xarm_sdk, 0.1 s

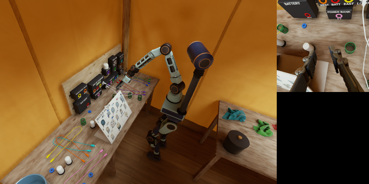R 597 116 246, 48 34 -81, 41 -90 -13, 35. Base. Camera -12 1140 1271, 26 -70 -67, -90 -42 9
arm.set_servo_cartesian([596.9, 115.9, 246.0, -170.6, -35.0, 19.0])
arm.set_gripper_position(215)
base.move(0.0, 0.0, 0.0)

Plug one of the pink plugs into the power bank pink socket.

arm.set_servo_cartesian([591.0, 163.2, 265.3, -162.9, -35.8, 32.1])
base.move(0.1, 0.1, 0.0)
